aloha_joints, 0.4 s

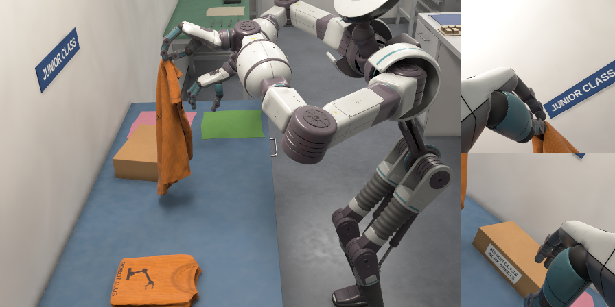R joints 130 74 -114 133 -146 59 -101, 659 -290 1016, 26 0 -96, 96 0 26, 60, tips 21 18 153, 30 98 154, 6 98 155. L joints 118 42 -72 123 15 -83 73, 778 67 1363, 79 0 -61, -61 2 -79, 0, tips 23 -52 153, 31 -70 154, 6 -61 154. Torso joints 453. Base. Camera 759 1588 1892, -9 -86 -51, -99 13 -4
[2.063, 0.731, -1.253, 2.146, 0.267, -1.449, 1.282, 0.00, 0.023, -0.052, 0.153, 0.031, -0.070, 0.154, 0.006, -0.061, 0.154, 2.270, 1.287, -1.992, 2.318, -2.552, 1.034, -1.771, 0.50, 0.021, 0.018, 0.153, 0.030, 0.098, 0.154, 0.006, 0.098, 0.155, 0.453, 0.000, 0.000, 0.000]

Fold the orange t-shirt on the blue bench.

[2.073, 0.596, -1.297, 2.035, 0.156, -1.620, 1.306, 0.00, 0.024, -0.077, 0.142, 0.029, -0.055, 0.148, 0.007, -0.053, 0.150, 2.285, 1.285, -2.016, 2.316, -2.557, 1.027, -1.762, 0.51, 0.021, 0.018, 0.153, 0.030, 0.098, 0.154, 0.006, 0.098, 0.155, 0.455, 0.000, 0.000, 0.000]
